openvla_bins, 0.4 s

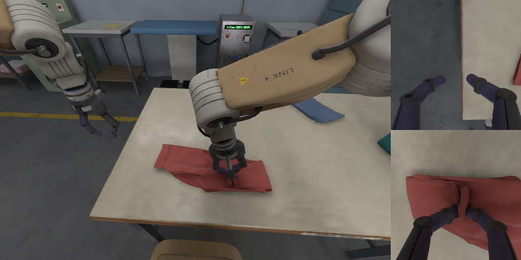R 116 129 461, 30 68 67, -95 17 25, 0, tips 0 -1 144, 0 15 145. L -300 11 492, 0 70 71, 100 4 -4, 34, tips 0 26 146, 0 -25 147. Base. Camera 454, 0 -70 -71

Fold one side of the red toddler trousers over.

125 128 128 128 126 130 0 128 124 131 128 132 132 128 128 128 128 128 128 70 128 128 128 128 128 128 128 128 128
